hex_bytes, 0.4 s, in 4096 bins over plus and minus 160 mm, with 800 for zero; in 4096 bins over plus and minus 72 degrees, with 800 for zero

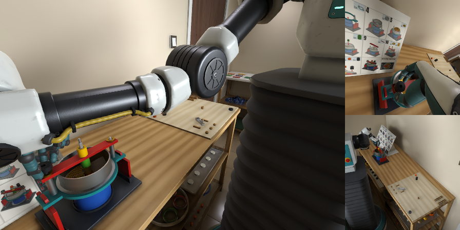R -268 243 273, -4 100 -3, -27 2 96, 35, tips 15 20 125, 24 70 126, 6 70 125, -10 42 57, -22 41 51. Base. Camera 425, 1 41 91, 100 -2 0

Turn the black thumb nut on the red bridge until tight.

7FE7F77FB7EE7DC800A168008247FF7FF7EB7FF8007F17FF8027FE8528017FF844800800800
